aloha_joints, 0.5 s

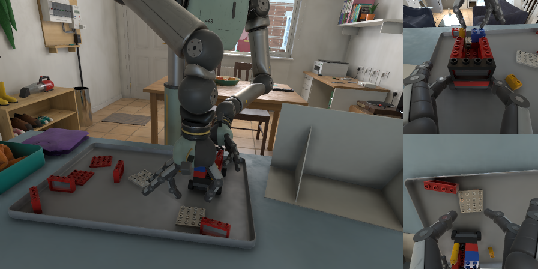R joints 88 41 -120 66 -60 11 -113, 601 -390 74, 0 0 -100, -62 -79 0, 51, tips 0 -35 145, 23 103 129, 0 33 146, -23 103 129. L joints 16 9 -76 88 19 -27 107, 452 -222 48, 62 -65 -43, -74 -67 -7, 58, tips 0 40 145, 23 -77 145, 0 -36 146, -23 -78 145. Torso joints 789. Base. Camera 984 -638 410, -76 52 -38, 54 84 6
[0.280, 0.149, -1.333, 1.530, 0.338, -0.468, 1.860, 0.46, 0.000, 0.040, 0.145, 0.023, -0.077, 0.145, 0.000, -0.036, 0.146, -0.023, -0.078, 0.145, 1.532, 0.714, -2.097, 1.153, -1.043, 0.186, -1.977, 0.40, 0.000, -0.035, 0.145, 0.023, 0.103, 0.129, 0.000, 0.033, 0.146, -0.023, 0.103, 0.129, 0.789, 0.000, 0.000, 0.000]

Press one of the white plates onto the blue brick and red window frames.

[0.282, 0.148, -1.335, 1.528, 0.339, -0.470, 1.855, 0.34, 0.000, 0.022, 0.142, 0.023, -0.078, 0.145, 0.000, -0.009, 0.139, -0.023, -0.078, 0.145, 1.449, 0.675, -2.102, 1.063, -0.981, 0.197, -1.987, 0.41, 0.000, -0.035, 0.145, 0.023, 0.103, 0.129, 0.000, 0.033, 0.146, -0.023, 0.102, 0.129, 0.788, 0.000, 0.000, 0.000]
